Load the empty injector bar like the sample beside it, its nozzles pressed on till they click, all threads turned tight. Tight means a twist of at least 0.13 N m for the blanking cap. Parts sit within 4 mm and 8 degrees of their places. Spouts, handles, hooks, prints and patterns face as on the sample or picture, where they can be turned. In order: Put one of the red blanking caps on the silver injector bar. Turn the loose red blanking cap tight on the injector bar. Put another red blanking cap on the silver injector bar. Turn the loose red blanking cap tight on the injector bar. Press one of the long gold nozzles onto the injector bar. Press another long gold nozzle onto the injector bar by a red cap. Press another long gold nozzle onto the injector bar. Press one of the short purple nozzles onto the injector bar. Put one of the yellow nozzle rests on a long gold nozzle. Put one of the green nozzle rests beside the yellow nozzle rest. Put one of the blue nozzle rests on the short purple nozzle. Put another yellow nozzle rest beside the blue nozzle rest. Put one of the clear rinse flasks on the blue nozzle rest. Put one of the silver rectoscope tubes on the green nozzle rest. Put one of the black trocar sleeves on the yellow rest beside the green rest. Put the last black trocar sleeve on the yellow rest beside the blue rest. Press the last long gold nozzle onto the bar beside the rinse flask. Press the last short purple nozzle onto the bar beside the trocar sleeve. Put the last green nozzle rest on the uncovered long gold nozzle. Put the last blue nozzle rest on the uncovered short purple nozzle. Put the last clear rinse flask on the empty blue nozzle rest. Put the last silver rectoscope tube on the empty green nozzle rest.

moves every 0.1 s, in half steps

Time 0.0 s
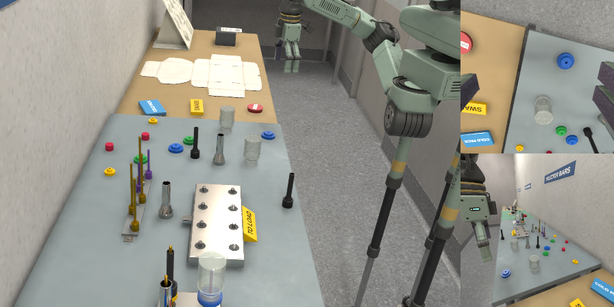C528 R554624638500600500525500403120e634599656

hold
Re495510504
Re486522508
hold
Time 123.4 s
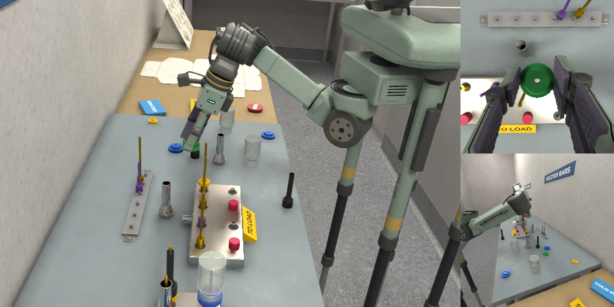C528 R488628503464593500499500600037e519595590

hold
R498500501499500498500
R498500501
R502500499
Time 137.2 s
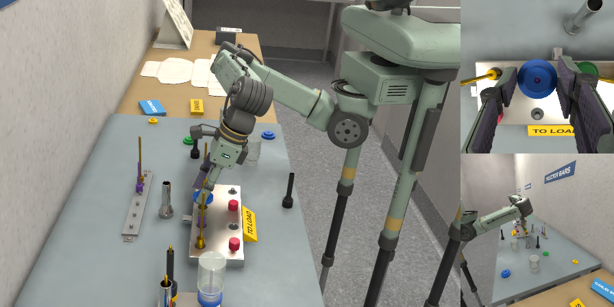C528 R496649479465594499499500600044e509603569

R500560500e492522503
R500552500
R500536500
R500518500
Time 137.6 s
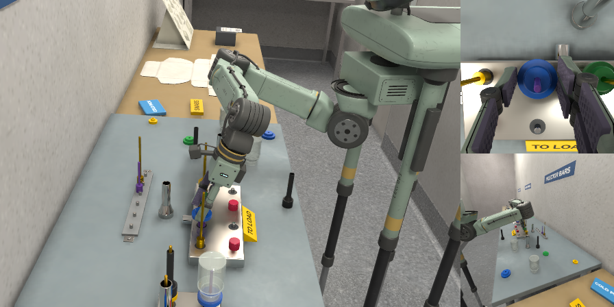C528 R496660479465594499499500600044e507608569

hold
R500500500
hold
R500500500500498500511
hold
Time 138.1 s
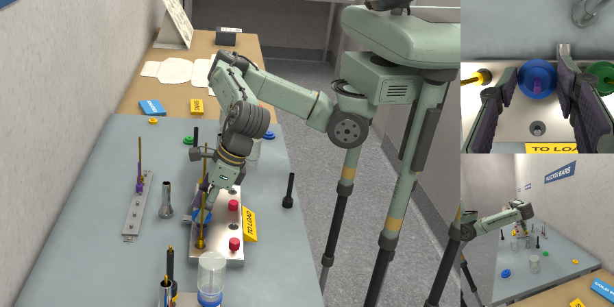C528 R496661479465594499499500600045e507608569

hold
hold
hold
hold
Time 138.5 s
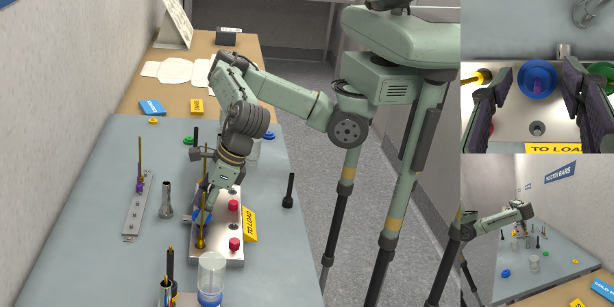C528 R496661479465594499498500600056e507608570

R506476501
R507450500500502500500
R506422501500506500500e514458492
R501408502502510499500e517450490
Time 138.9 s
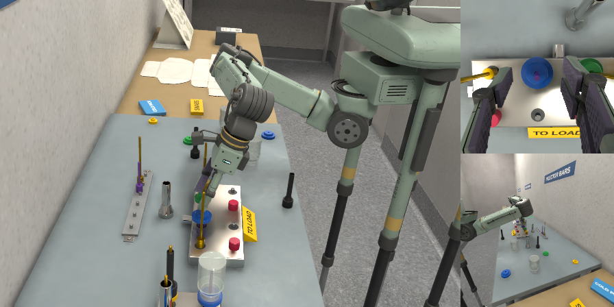C528 R497649479465594500501500600056e508603569

R496398511500512500500e521450494
R491398524501514502500e522454506
R482416553501516502500e523466530
R475440576500518500500e521480554
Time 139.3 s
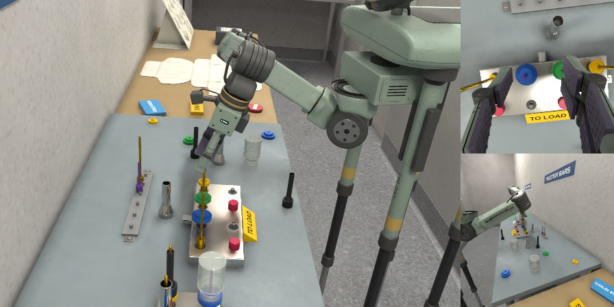C528 R495629487465594504512500599056e513594571

R467470592500518500500e521494572
R464488602502520499500e522504579
R464498605502522499500e522512579
R464500602500522500500e525514576
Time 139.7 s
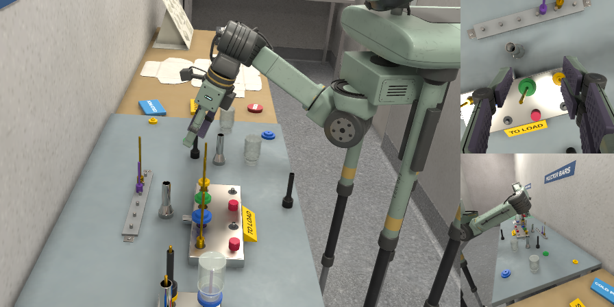C528 R488626509466594509526501596056e518595587

R464502605501522502500e530512573
R464500605503524500486e532512569
R464500605502524499500e532512563
R464500605500524500500e534512559
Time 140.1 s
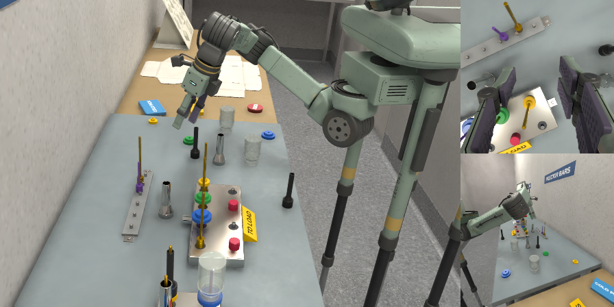C528 R480627531468594514542500591045e524598602

R464500605501526502500e534512555
R465500604503526500500e536506548
R466500601502526499500e550482543
R467500602500526500500e552480539
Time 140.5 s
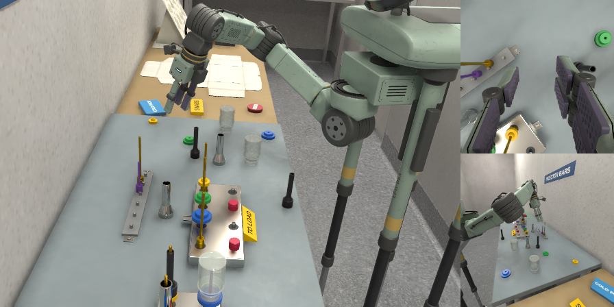C528 R472627553472594521559500581042e533598613

R465498606501526502500e542492536
R464500605501526502500e527506530
R464500602500526500500e522506523
R465500604500526500500e520506520
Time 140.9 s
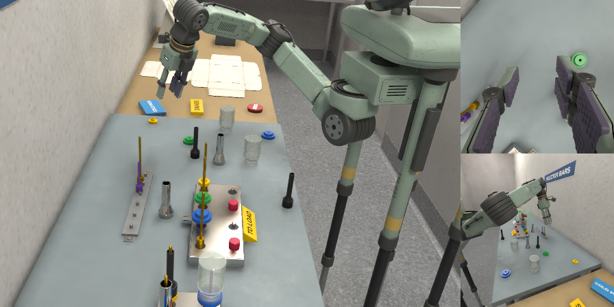C528 R465627575476594525573500568042e540598620

R465500604501526502500e518506517
R465500606503524500500e512506513
R465500604503524500500e509504508
R464500602501524502500e504504505
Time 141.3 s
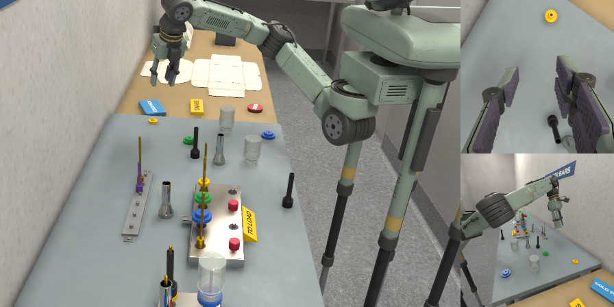C528 R458627598482594530584500554042e543599623

R466500601501522502500e498504501
R465504604501522502500e494506499
R466518595501520502500e490512500
R468538587501520502500e488522501
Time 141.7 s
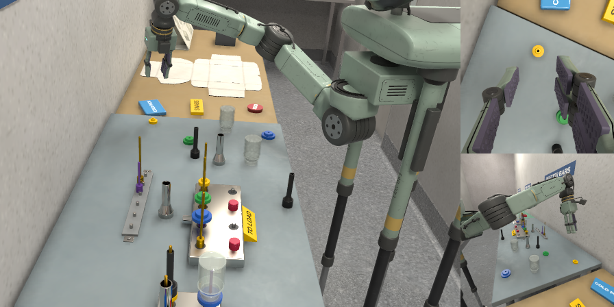C528 R451629620486594532592500539042e542601623

R474568569501518502500e489534508
R484590542503516500500e492542513
R492602519501516502500e496548518
R496602505501514502500e498548517
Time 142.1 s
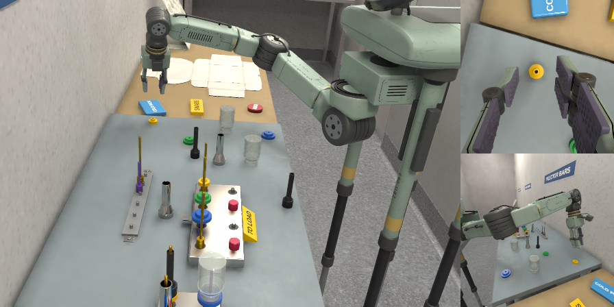C528 R448648628490594534596500527042e540609625

R500592500500512500500e497542512
R502576499500508500500
R502558499500506500500
R500542500500504500500
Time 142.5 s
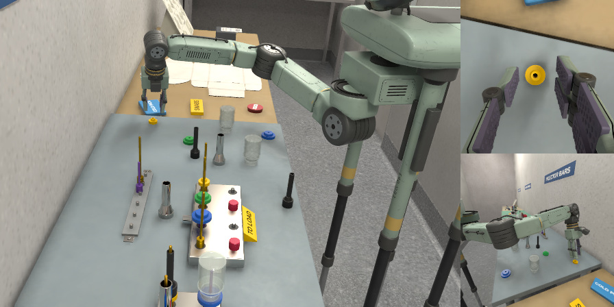C528 R448663628493593535598500521042e540617627

R499524498
hold
hold
hold
hold
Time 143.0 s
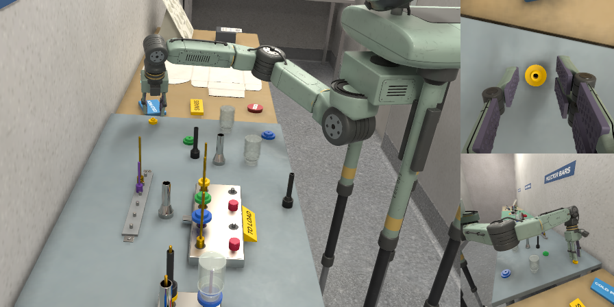C528 R448665628493593535598500521042e539619628

R497516502
R495534504498500501500
R497538502
R500530503
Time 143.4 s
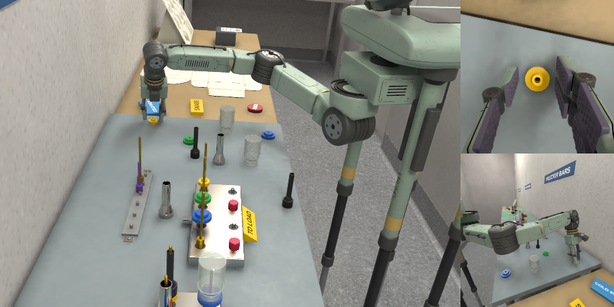C528 R447671628492594534598500521042e539622628

hold
R500506500
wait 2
R500500500500500500460
R500500500500500500460
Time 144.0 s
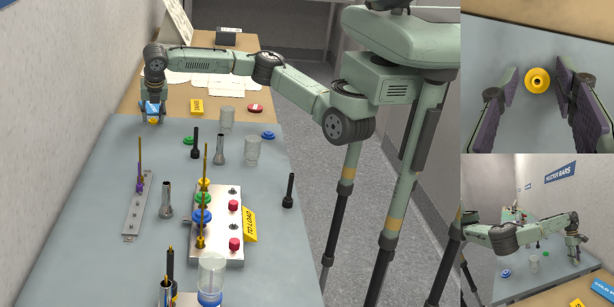C528 R447672629492594534598500521040e539623628

R500500500500500500460
R500502500500500500462
hold
hold
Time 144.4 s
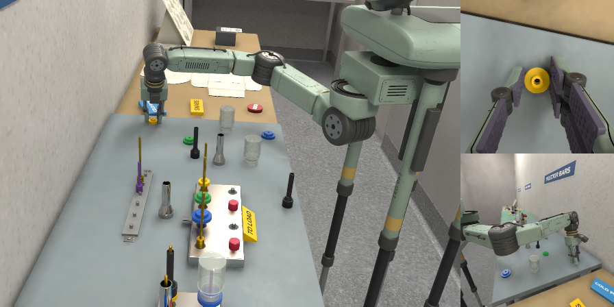C528 R447672629492594534598500521028e539623628

hold
hold
hold
hold
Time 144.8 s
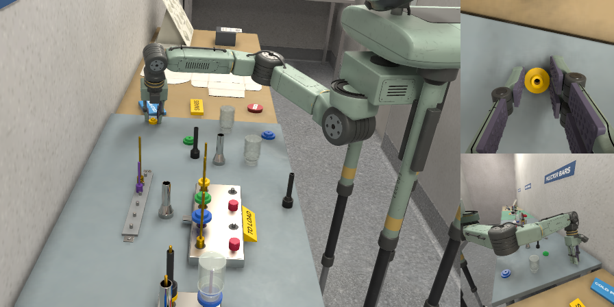C528 R447672629492594534598500521028e539623628

R500476500e500482497
R500448500500496500500e505468496
R500418497500492500500e501456492
R501406492500488500500e503454490
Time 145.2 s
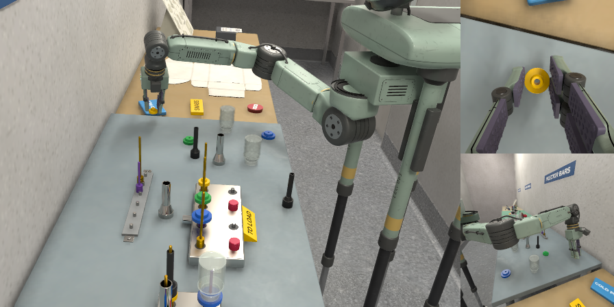C528 R447663628492594534597500524028e540618628

R500396480500484500500e503452488
R504398469500482500500e501448484
R508400451500480500500
R512416436500480500500
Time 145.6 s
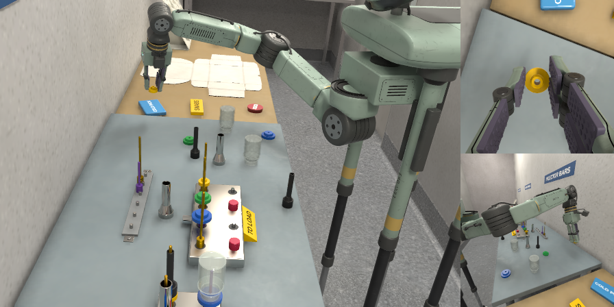C528 R449639620486594532592501538026e541607625

R514432419500480500500
R516448405500478500500e498470484
R516466398500476500500e492476483
R518480391499474498500e491486484
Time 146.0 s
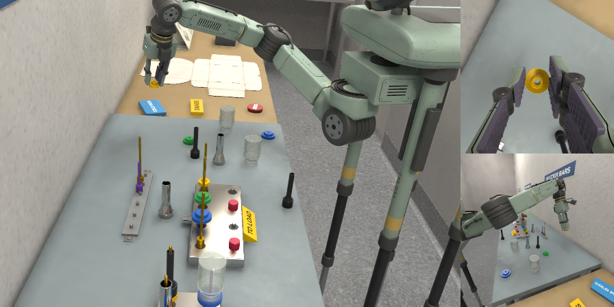C528 R452628599480593530585501553026e540601621

R520490390499474498500e484492482
R518498391499474498500e481496482
R520500390499474498500e479496478
R523502390500472500500e478496477
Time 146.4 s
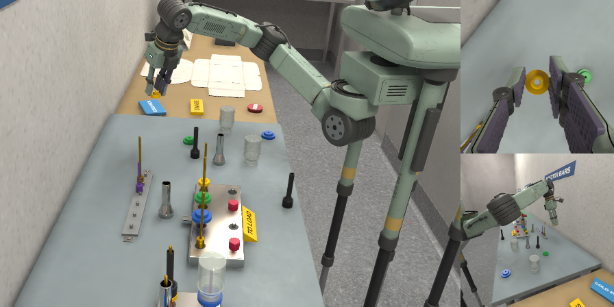C528 R456628576476594526573500569026e536599617

R524500389500470500500e476496475
R526500391499472498500e474496472
R529500396499474498500e474496469
R532500393497472500500e473496468
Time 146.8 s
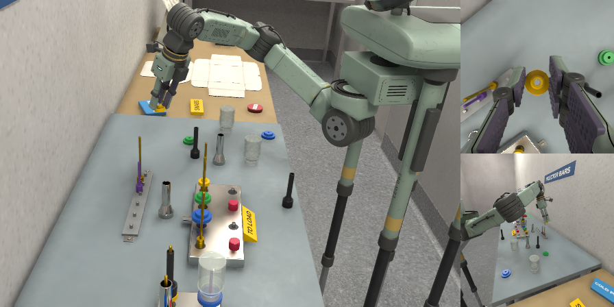C528 R462628552471594520557500582026e531598611

R534500395498472501500e474494465
R536500395500472500500e473494460
R541502394500472500500e472494456
R542500396499474498500e472492453
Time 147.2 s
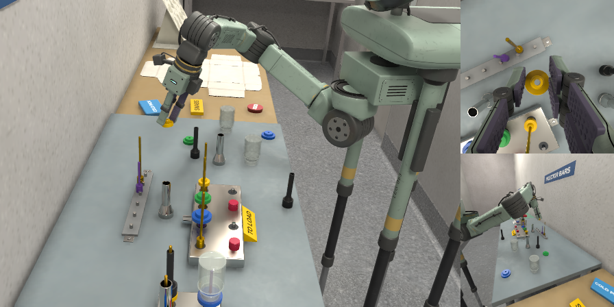C528 R470628530467593514539500592026e525597602

R544500399499474498500e473492450
R547500400499474498500e475490446
R549500398500476500500e475490444
R551500402500478500500e477490440
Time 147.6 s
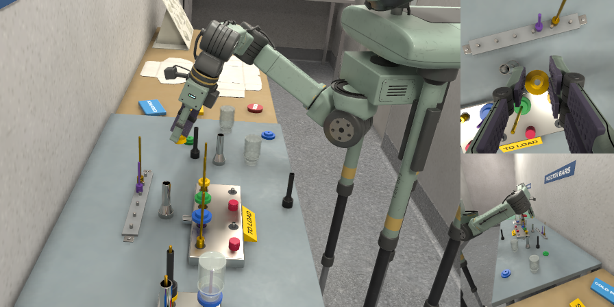C528 R481628508465594508521500598026e519594591

R551500402497478500500e479490436
R551500402497480500500e481490432
R551500402500480500500e484490425
R549500406500482500500e488490424
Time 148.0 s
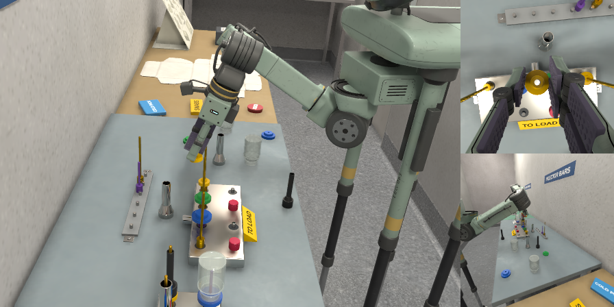C528 R492628487465594503506500600026e515592576

R545500414499486498500e492492429
R537500430497490500500e496492441
R526502448498492501500
R518502464
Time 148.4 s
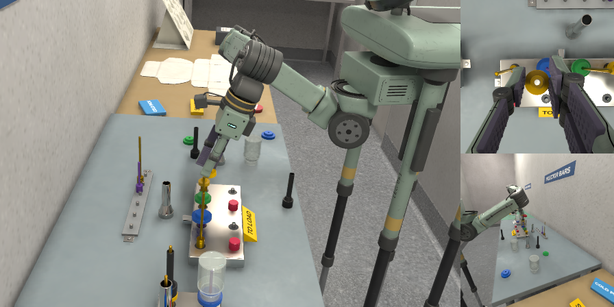C528 R499628473465593500499500600026e514590562

R508502481500498500500
hold
hold
hold
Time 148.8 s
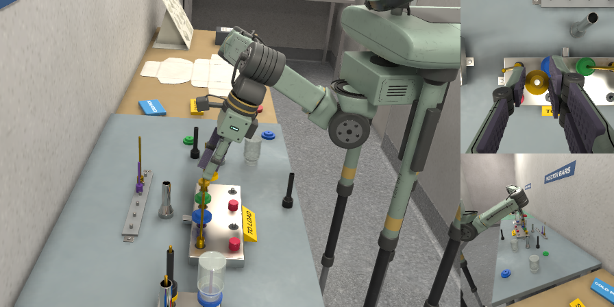C528 R499628472465594499499500600026e514590560

R496502485e490516483
R492504469e484528462
R487508460501500502500e489522456
R487506460
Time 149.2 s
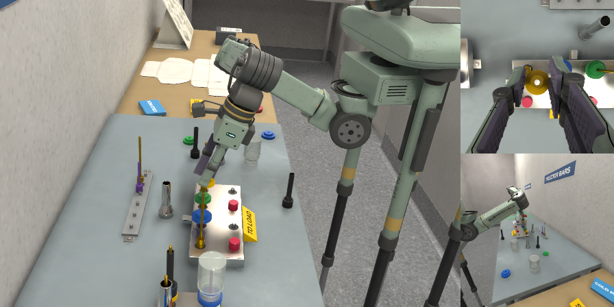C528 R497629465465593500499499600026e512594554

R491502464
R494502475
R496506488
R498506497
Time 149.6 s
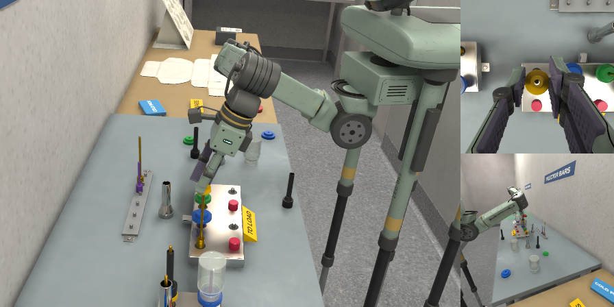C528 R496630461464593500499500600026e512595548

R500510500
R501512502
hold
R500502500
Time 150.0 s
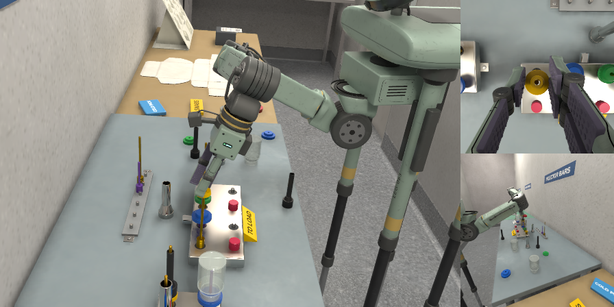C528 R496632461464593500499500600026e511596549

hold
hold
R500526500
R499552498e490520507
R497580500e486530511
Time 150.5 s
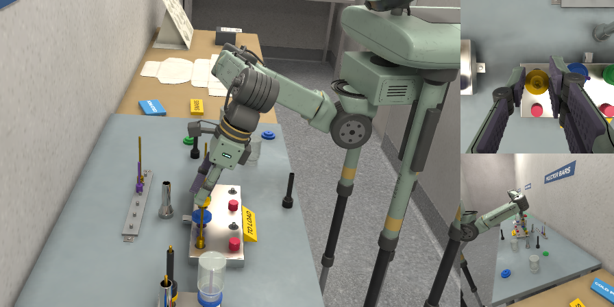C528 R496639461464593500499500600026e510598549

R498592501e483538510
R500588500e483540508
R502576499e486536505
R502556499e491526504
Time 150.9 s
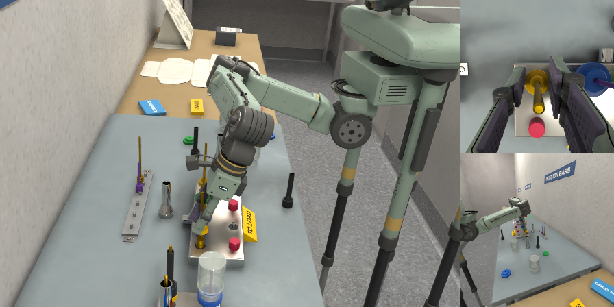C528 R496657461464593500499500600026e507606550

R500540500
R500522500
hold
hold
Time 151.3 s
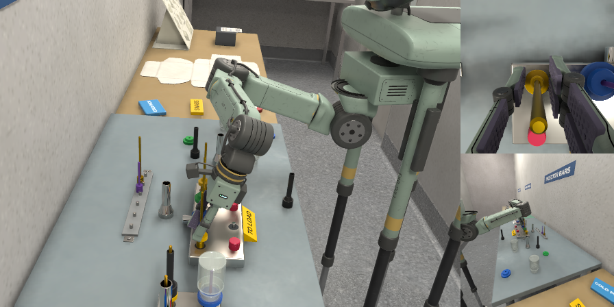C528 R496660461464593500499500600026e506608550

R500506500500500500513
hold
hold
hold
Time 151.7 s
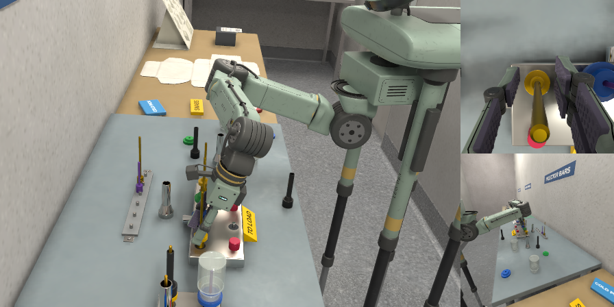C528 R496661461464593500499500600039e506608550

hold
hold
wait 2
R504474499
R507448500
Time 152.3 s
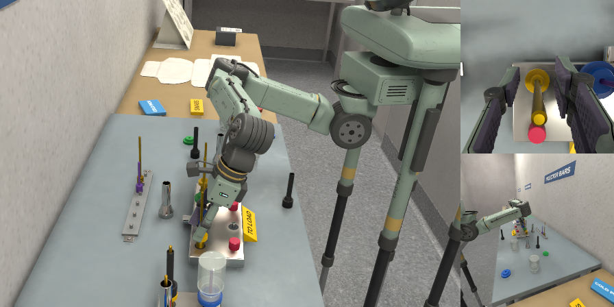C528 R496657461464593500499500600039e506608550

R506422501e513462500
R503408500e516456498
R500396500e519452496
R502396506499502498500e520454497
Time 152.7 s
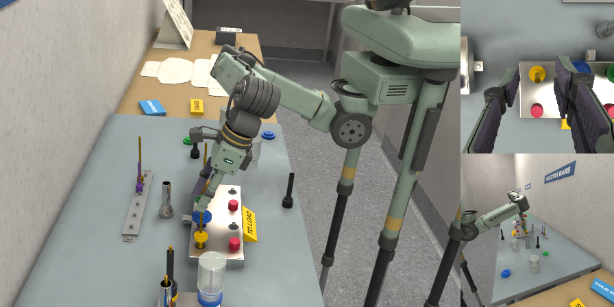C528 R497637461464593499499500600039e509599550

R509416536501512494500e518462517
R519446568500526487500e511476542
R526474591496548478500e504490562
R528492601494566472500e501502574
